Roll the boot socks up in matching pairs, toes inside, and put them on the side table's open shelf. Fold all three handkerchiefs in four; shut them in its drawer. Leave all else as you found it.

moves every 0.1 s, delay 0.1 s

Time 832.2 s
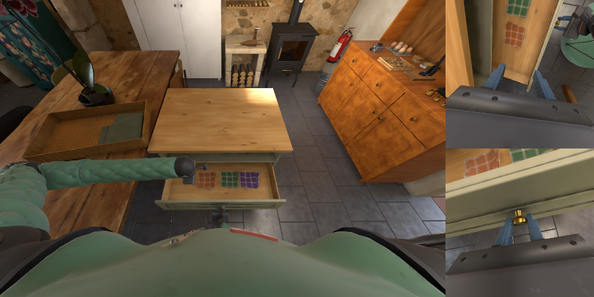C555 R499787320502575566600499498029e573682205 L463691335501596526499526404058e341615299 E500555

R500499529
R499499530
R499499529
R499499529
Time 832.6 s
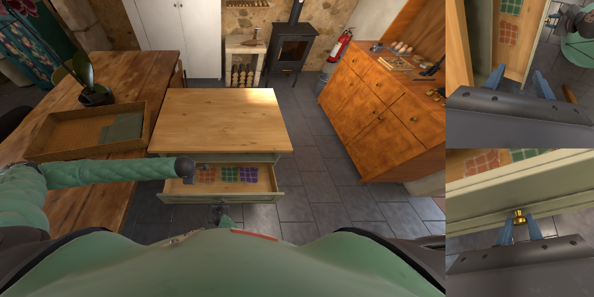C555 R499787332502575566600499498029e570684213 L463691335501596526499526404058e341615298 E500555

R499499529
R499499530
R499499529500500499500
R499499529
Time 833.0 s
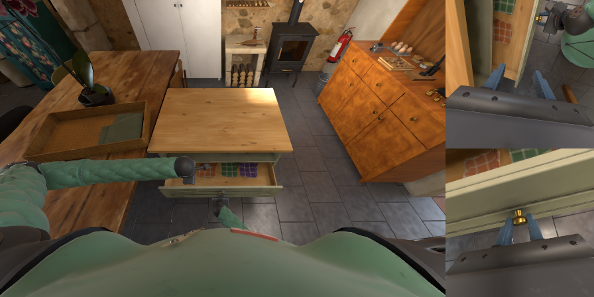C555 R499787344502575566600499498029e568685222 L463691335501596526499526404058e341615298 E500555

R499499528
R499499529
R499499529
R499499529
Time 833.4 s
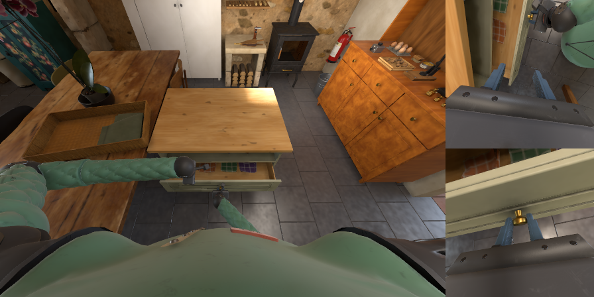C555 R499787355503575566600498498029e565685231 L463691335501596526499526404058e341615298 E500555

R499499529
R499500528
R499500528
R499500528
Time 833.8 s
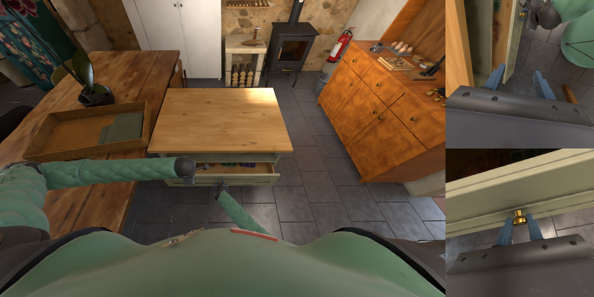C555 R499787366503575566600498498029e562685239 L463691335501596526499526404058e341615298 E500555

R499500528
R499500525
R499500520
R499500513500500500500
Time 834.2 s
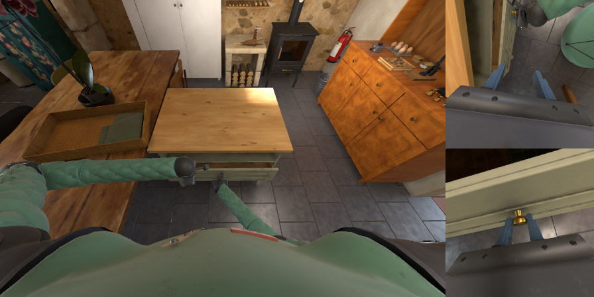C555 R499787377503575566600498498029e559684248 L463691335501596526499526404058e341615298 E500555

R499500508
hold
hold
hold
R499499501500500500500
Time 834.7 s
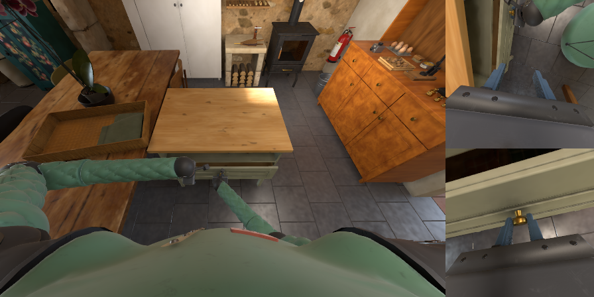C555 R499787380503575566600497498029e558684251 L463691335501596526499526404058e341615298 E500555

R499499502
R499499503
R499499504
R499499506
R499499507
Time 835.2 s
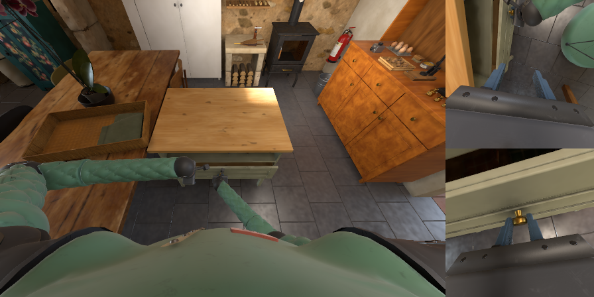C555 R499787380504575566600497498029e558684252 L463691335501596526499526404058e341615298 E500555

R499499507 L501499499
R499499506
R499499506
R499499506
